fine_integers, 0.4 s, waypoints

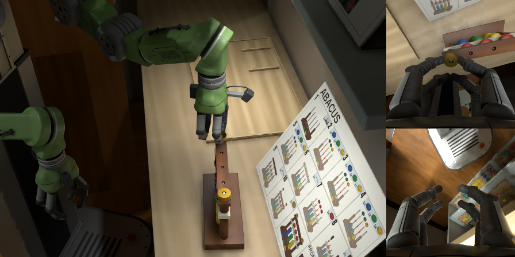R 168 -185 42, 0 0 -100, 46 89 0, 30, tips 18 -23 146, 18 23 147, -18 23 147, -18 -23 147. L 480 5 176, 0 0 -100, 6 -100 0, 21, tips 19 19 146, 18 -18 146, -18 -7 142, -18 7 142. Base. Camera 721 -855 982, -24 71 -66, 96 29 -4
16801,-18520,4236,7373,30531,1,2960,1842,-2286,14635,1842,2275,14668,-1842,2275,14668,-1842,-2276,14670,48039,516,17634,31379,893,48,2083,1899,1868,14587,1842,-1815,14597,-1842,-678,14196,-1842,670,14210,0,0,0

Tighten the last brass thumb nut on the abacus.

16835,-18487,4231,7181,30569,-3,3007,1843,-2344,14669,1842,2339,14692,-1842,2339,14692,-1842,-2338,14694,48122,499,17638,31390,795,32,2199,1897,1964,14586,1842,-1935,14607,-1842,-786,14204,-1842,779,14218,-4,-1,-1
